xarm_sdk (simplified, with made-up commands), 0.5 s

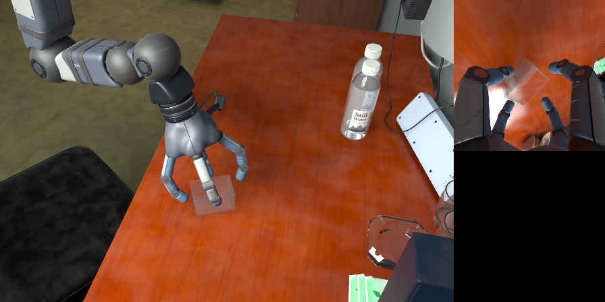R 299 -110 57, 35 -13 -93, 37 -89 27, 75, tips 0 -46 147, 53 0 147, 0 45 147, -54 0 146. Camera 437 -626 659, -15 70 -70, 98 22 1
arm.set_servo_cartesian([299.5, -109.8, 56.6, 163.8, -15.4, 26.9])
arm.set_gripper_position(424)
arm.move_thumb(0.0, -45.8, 146.5)
arm.move_index(53.3, 0.0, 146.6)
arm.move_middle(0.2, 45.1, 146.7)
arm.move_ring(-54.3, 0.1, 146.4)

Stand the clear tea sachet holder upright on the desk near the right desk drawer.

arm.set_servo_cartesian([299.6, -109.8, 140.7, 161.0, -18.0, 27.8])
arm.set_gripper_position(664)
arm.move_thumb(0.0, -68.0, 146.6)
arm.move_index(75.4, 0.0, 146.9)
arm.move_middle(0.2, 67.9, 146.8)
arm.move_ring(-76.2, 0.1, 146.6)
